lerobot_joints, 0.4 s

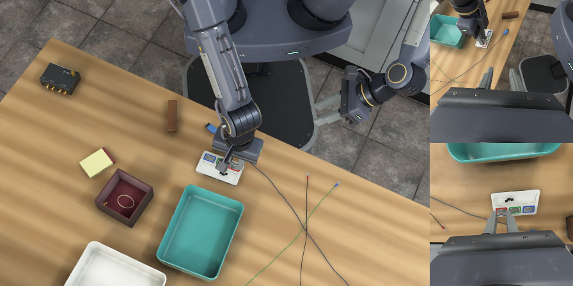R joints -15 46 -9 94 -19 46 49, 502 -134 41, 0 0 -100, -44 -90 0, 19. L joints 16 31 23 102 15 52 69, 445 68 160, -8 -68 -73, -96 24 -12, 36. Torso joints 446. Base. Camera 1132 -274 1402, -45 6 -89, 9 100 2
{"right_j1.pos": -15.4, "right_j2.pos": 45.5, "right_j3.pos": -8.5, "right_j4.pos": 93.6, "right_j5.pos": -19.4, "right_j6.pos": 45.9, "right_j7.pos": 49.4, "right_grip.pos": 17, "left_j1.pos": 15.8, "left_j2.pos": 31.5, "left_j3.pos": 23.3, "left_j4.pos": 101.9, "left_j5.pos": 14.6, "left_j6.pos": 52.4, "left_j7.pos": 69.2, "left_grip.pos": 33, "t1.pos": 446.1, "forward.pos": 0.0, "left.pos": 0.0, "turn_left.pos": 0.0}

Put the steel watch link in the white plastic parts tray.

{"right_j1.pos": -15.1, "right_j2.pos": 47.3, "right_j3.pos": -9.1, "right_j4.pos": 94.1, "right_j5.pos": -19.4, "right_j6.pos": 43.6, "right_j7.pos": 50.4, "right_grip.pos": 13, "left_j1.pos": 15.8, "left_j2.pos": 31.5, "left_j3.pos": 23.3, "left_j4.pos": 101.9, "left_j5.pos": 14.6, "left_j6.pos": 52.4, "left_j7.pos": 69.2, "left_grip.pos": 33, "t1.pos": 446.1, "forward.pos": 0.0, "left.pos": 0.0, "turn_left.pos": 0.0}
